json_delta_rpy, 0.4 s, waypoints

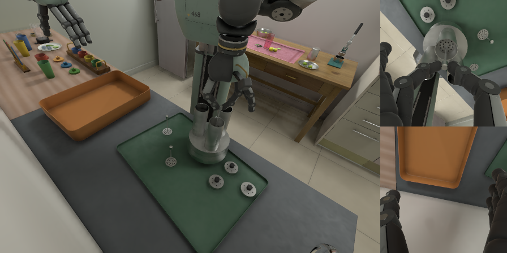R 435 -389 337, 0 0 -100, 0 100 0, 126, tips 0 -75 145, 23 74 147, 0 74 147, -23 74 147. L 460 149 268, -3 5 -100, 50 -86 -6, 6, tips 0 14 144, 23 -78 145, 0 -9 146, -23 -88 141. Base. Camera 852 188 560, -67 -21 -71, -36 93 7

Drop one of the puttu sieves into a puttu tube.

{"right": {"position": {"x": 0.8, "y": 0.6, "z": 0.1}}, "left": {"position": {"x": 0.8, "y": 0.4, "z": -49.6}, "rotation": {"roll": -0.2, "pitch": -0.3, "yaw": 0.0}, "grip": 0.00, "thumb": {"thumb_x": 0.0, "thumb_y": -7.5, "thumb_z": -2.8}, "index": {"index_x": 0.0, "index_y": -0.3, "index_z": -0.1}, "middle": {"middle_x": 0.0, "middle_y": 12.0, "middle_z": -5.7}, "ring": {"ring_x": 0.0, "ring_y": -1.1, "ring_z": -0.5}}, "base": {"forward": 0.0, "left": 0.1, "turn_left": 0.0}}
